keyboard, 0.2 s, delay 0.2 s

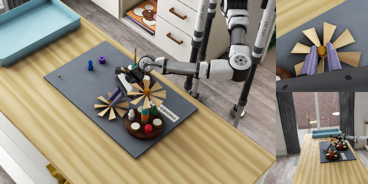R -63 1355 1182, -63 71 -32, -45 0 89, 19. Base. Camera 1400, 2 74 67, 100 -3 0

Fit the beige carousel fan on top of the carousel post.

> a4 r36 w10 x6
